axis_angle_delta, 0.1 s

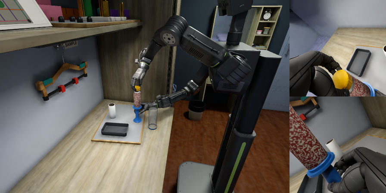R 541 94 76, 40 88 -26, 91 -42 0, 18, tips 12 21 105, 19 52 105, 5 52 105, -9 36 47, -18 35 43. L 541 100 251, 0 0 -100, -34 -94 0, 34, tips 12 -15 104, 20 -63 105, 5 -62 105, -8 -35 47, -18 -35 43. Base. Camera 292 941 634, 21 -87 -45, -97 -23 1

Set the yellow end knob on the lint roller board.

right position: 0.0 0.0 -0.2; rotation: -0.86 -0.45 -0.24 0.2; gripper: 0.3; thumb: -0.2 2.7 -1.0; index: -0.2 -1.6 -0.6; middle: 0.0 -1.2 -0.5; ring: 0.0 0.0 0.0; little: 0.0 0.0 0.0
left position: 0.5 -0.6 1.8; rotation: 0.00 0.03 -1.00 2.0; gripper: 1.9; thumb: 0.1 -1.2 -0.2; index: -0.1 0.7 -0.1; middle: 0.0 0.5 -0.1; ring: 0.0 0.0 0.0; little: 0.1 0.1 0.1
